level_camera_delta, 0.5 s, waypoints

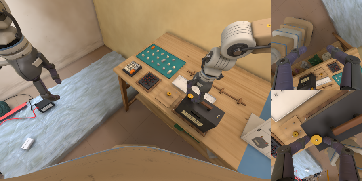R 274 497 287, 0 100 0, 21 0 -98, 31, tips 0 -24 146, 0 23 146. L -261 319 213, 0 100 0, -26 0 97, 47, tips 0 32 146, 0 -32 147. Base. Head 0 57. Camera 643, 0 84 54, 100 0 0

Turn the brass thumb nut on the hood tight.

R499501501501489500491t500505500i500495500 L500500500500500500499t500500500i500500500 B500500500
